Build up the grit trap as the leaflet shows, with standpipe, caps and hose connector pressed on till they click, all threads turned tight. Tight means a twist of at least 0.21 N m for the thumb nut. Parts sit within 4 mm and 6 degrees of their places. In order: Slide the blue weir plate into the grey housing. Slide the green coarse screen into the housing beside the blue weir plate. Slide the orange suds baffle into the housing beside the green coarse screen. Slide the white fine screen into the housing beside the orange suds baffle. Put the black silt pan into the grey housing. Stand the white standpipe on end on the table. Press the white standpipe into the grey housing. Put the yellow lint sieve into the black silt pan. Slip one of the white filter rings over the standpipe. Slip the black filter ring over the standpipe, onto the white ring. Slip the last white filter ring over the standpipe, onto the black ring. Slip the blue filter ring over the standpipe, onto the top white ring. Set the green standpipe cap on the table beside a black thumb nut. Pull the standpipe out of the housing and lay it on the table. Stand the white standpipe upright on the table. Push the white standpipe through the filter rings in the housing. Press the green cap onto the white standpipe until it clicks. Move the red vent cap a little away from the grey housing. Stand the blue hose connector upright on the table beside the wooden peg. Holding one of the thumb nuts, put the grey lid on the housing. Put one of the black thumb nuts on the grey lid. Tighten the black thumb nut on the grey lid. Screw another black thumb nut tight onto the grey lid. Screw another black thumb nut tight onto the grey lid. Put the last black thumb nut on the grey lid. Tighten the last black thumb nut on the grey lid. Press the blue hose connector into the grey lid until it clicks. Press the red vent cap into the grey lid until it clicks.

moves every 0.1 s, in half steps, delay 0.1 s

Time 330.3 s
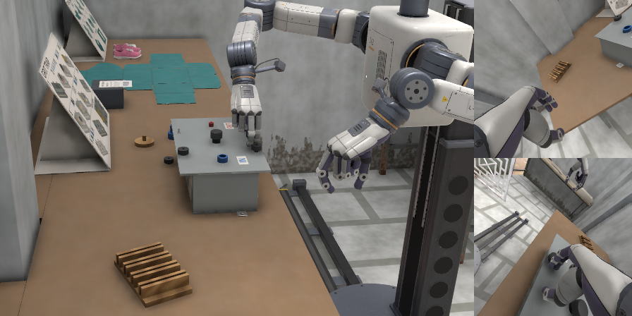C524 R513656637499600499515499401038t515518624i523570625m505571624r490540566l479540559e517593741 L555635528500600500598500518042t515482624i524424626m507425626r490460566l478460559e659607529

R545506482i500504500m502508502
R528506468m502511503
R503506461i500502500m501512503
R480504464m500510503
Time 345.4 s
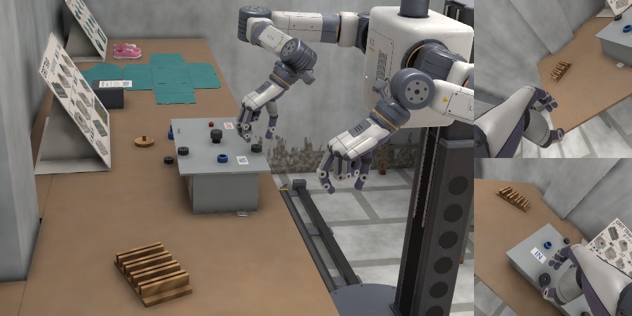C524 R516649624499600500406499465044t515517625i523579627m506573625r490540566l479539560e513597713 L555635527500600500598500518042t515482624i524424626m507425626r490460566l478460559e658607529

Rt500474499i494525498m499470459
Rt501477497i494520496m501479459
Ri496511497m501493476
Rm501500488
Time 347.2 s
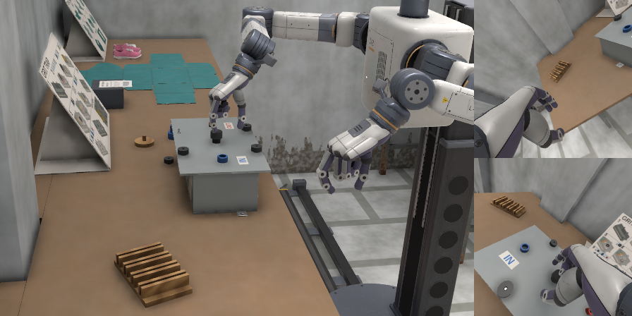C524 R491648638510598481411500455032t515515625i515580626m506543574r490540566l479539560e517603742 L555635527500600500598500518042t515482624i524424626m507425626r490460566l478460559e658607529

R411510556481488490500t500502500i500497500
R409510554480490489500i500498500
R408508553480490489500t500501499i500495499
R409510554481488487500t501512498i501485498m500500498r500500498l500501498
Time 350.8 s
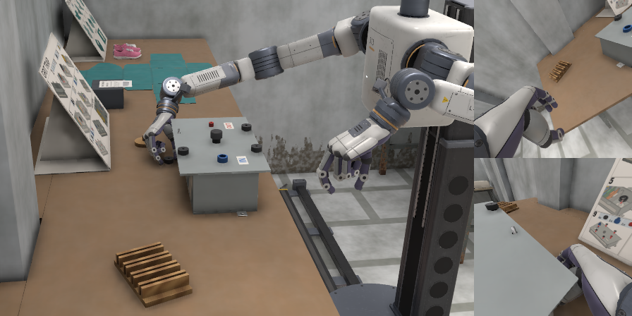C524 R453686667539580455424500435021t515522624i515573625m506543575r490540566l478539560e524634741 L555635527500600500598500518042t515482624i524424626m507425626r490460566l478460559e659607529

Rt500503500i500496500
Rt500503500i500496500
Rt500503500i500496500
Rt500503500i500496500
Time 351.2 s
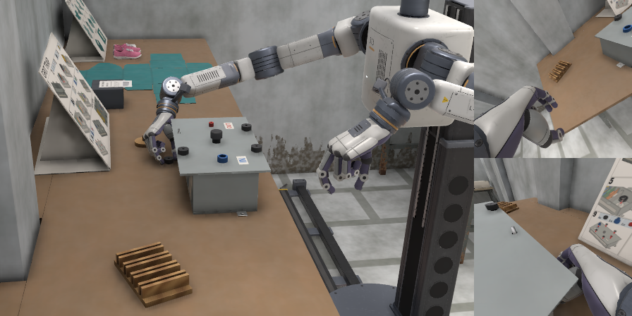C524 R453686667539580455424500435016t515525624i515569625m506543575r490540566l478539560e524634741 L555635527500600500598500518042t515482624i524424626m507425626r490460566l478460559e659607529

Rt500503500i500496500
Rt500503500i500496500
Rt499500500i500499500
Rt500505499i501494499m500500499r500500499l501500499
Rt501511497i502489497m500500497r500500497l501500497
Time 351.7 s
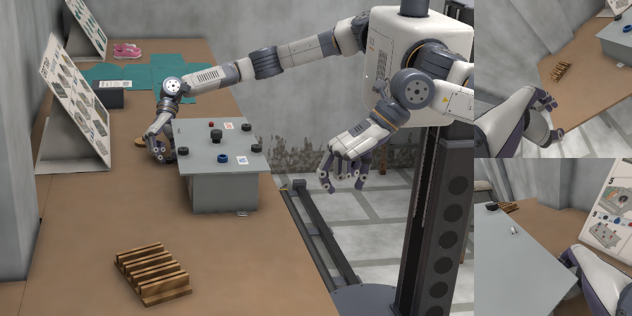C524 R453686667539580455424500435012t515527624i515566626m506543575r490540566l478539560e524634741 L555635527500600500598500518042t515482624i524424626m507425626r490460566l478460559e659607529

Rt501514496i501486496
Rm500500497r500500497l501500497
Rt501514497i501486496m500500497r500500497l501500498
Ri502486496m500500497l500500498
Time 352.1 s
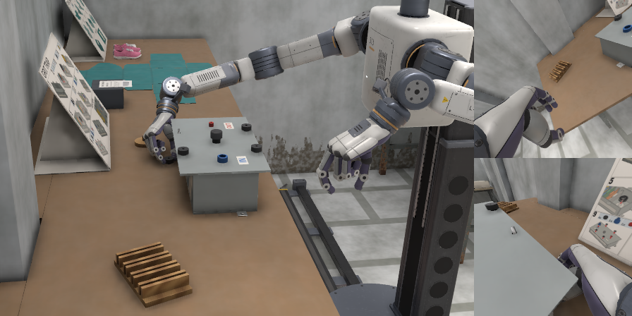C524 R453686667539580455424500435010t515529624i515564625m506543572r490540563l479539557e524634741 L555635527500600500598500518042t515482624i524424626m507425626r490460566l478460559e659607529

Rm500500497r500500497l500500498
hold
Rt501514496m500500497r500501497l500501498
hold
Rm500500497r500501498l500501498
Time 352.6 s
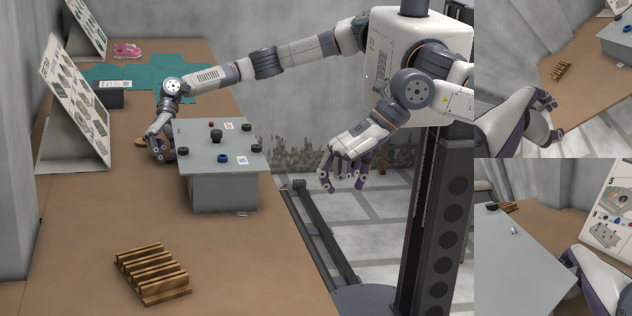C524 R453686667539580455424500435010t515529624i515564625m506543567r490540559l479540553e524634741 L555635527500600500598500518042t515482624i524424626m507425626r490460566l478460559e659607529

hold
Rm500501498r500501498l500501499
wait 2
R482496497m500501499r499502499l500501499
R462488493
R450478488
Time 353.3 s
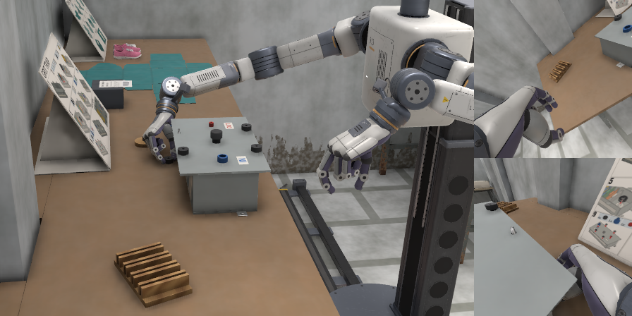C524 R452686667539580455424500435011t515529624i515564625m506545563r490542556l478542551e523633739 L555635527500600500598500518042t515482624i524424626m507425626r490460566l478460559e659607529

R451470489
R468446493
R487422498
R506410498e498464549
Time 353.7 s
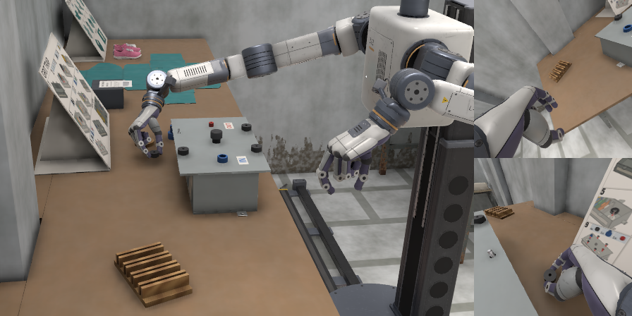C524 R442676665539580455424500435011t515529624i515564625m506545563r490543556l478542551e518625728 L555635527500600500598500518042t515482624i524424626m507425626r490460566l478460559e659607529

R522410492e504466563
R540416482e509470566
R555422471e512472563
R566432467
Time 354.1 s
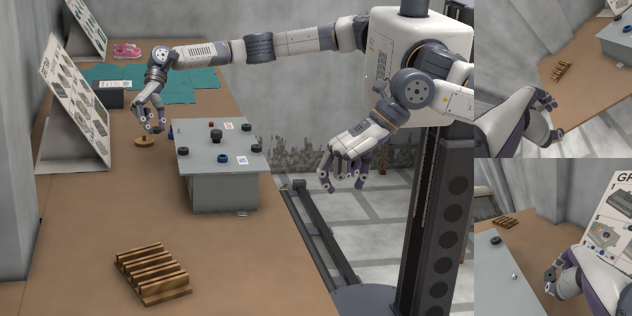C524 R447659663539580455424500435011t515529624i515564625m506545563r490543556l478542551e518620738 L555635527500600500598500518042t515482624i524424626m507425626r490460566l478460559e659607529

R568450468
R552476474
R535500483
R518508490
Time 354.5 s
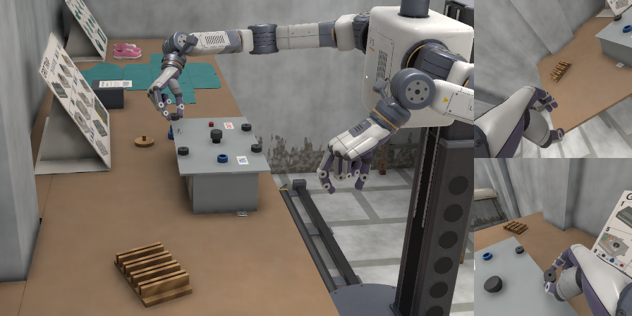C524 R460649656538581455424500435011t515529624i515564625m506545563r490543556l478542551e521616748 L555635527500600500598500518042t515482624i524424626m507425626r490460566l478460559e658607529

hold
hold
hold
hold
R500502500
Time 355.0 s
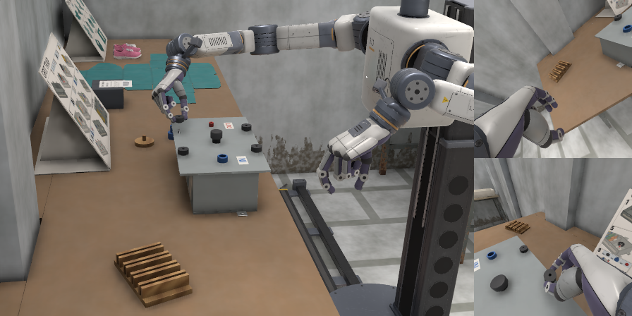C524 R462649655539580455424500435011t515529624i515564625m506545563r490543556l478542551e522617749 L555635527500600500598500518042t515482624i524424626m507425626r490460566l478460559e658607529

R498506501
R498510501
R499512498
R499512498
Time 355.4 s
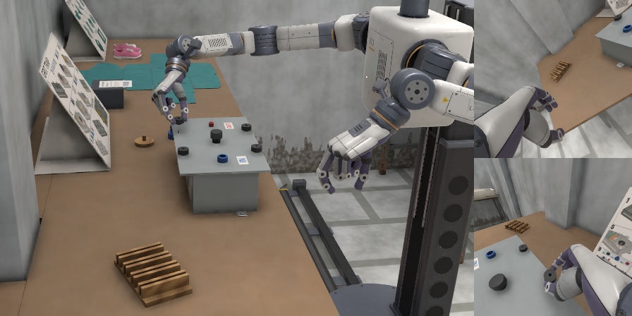C524 R462651655539580455424500435011t515529624i515564625m506545563r490543556l478542551e522618749 L555635527500600500598500518042t515482624i524424626m507425626r490460566l478460559e658607529

R500512500
R501510502
R501510502
R500512500
